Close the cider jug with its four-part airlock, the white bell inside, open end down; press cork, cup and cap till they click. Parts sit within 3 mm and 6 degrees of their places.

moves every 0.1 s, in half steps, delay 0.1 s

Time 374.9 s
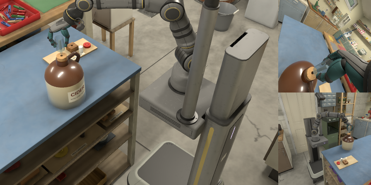C544 R434704524499600499400499500026t512518605i518558606m503557605e539660528

R500512502
R502510502
R502508502
hold
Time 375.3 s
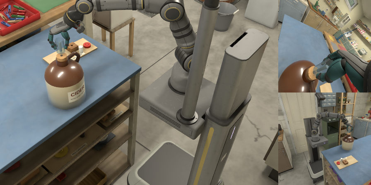C544 R434706524499600499400499500026t512518605i518558606m503557605e539660528

hold
hold
R500502504t504525492i499483494m501492497
R500506504t504526491i499482494
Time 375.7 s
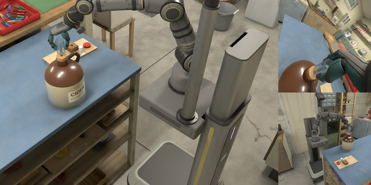C544 R434707524499600499400499500026t512518605i518558606m503557605e539660528

R500510504
R502512502
R502512502
R502512502
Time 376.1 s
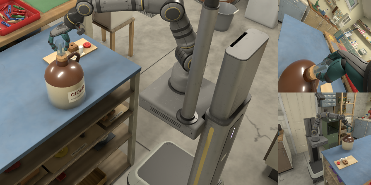C544 R434708524499600499400499500026t513519604i517558605m504557605e539660528

R500512502
R500512502
R500512502
R502512502
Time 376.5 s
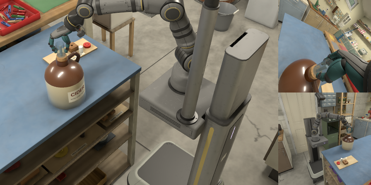C544 R434711524499600499400499500026t513519604i517558605m504557605e539660528

R502516502
R500518502
R500522502
R500526502
